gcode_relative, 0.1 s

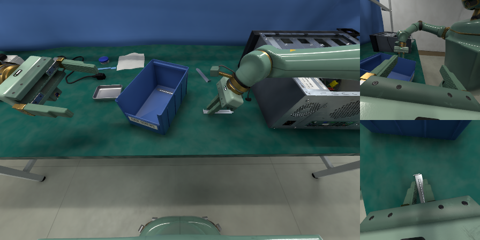R 551 -123 15, 0 43 -90, 100 -1 0, 17. L 452 212 212, -12 -99 -7, -99 13 -11, 110. Camera 239 -1 400, 57 -1 -82, -1 -100 0

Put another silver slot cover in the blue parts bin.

T1 G91 G1 X0.3 Y0.2 Z1.5 A0.1 B0.0 C0.0 S0.0
